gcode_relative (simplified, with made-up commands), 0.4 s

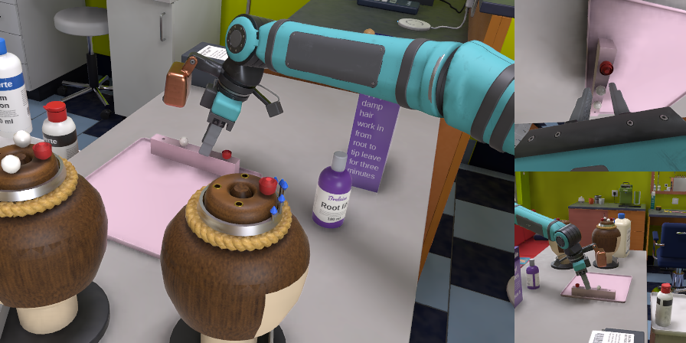R 610 -612 57, 34 -4 -94, 10 99 0, 32. Camera 603 240 549, -9 -84 -54, -99 6 8

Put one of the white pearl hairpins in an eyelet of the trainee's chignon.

G91 G1 X-0.1 Y0.2 Z-0.3 A0.0 B0.0 C0.0 S14.1
